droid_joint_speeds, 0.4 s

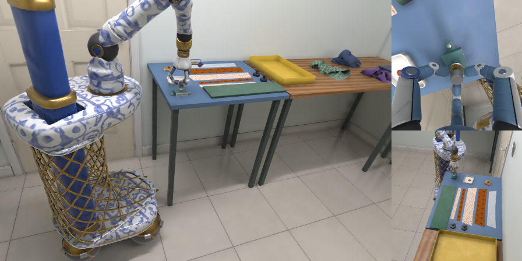R joints 60 45 58 121 -56 47 -153, 438 -90 858, 0 0 -100, -99 -11 0, 31, tips 0 -23 132, 20 12 133, -20 12 133. Torso joints 530. Base. Camera -520 -862 1404, 69 47 -56, 61 -79 10

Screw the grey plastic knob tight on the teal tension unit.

[0.00, 0.00, 0.00, 0.00, 0.00, 0.00, -0.02, 0.86, 0.000, 0.013, 0.001, -0.013, -0.008, -0.002, 0.011, -0.006, -0.002, 0.000, 0.000, 0.000, 0.000]
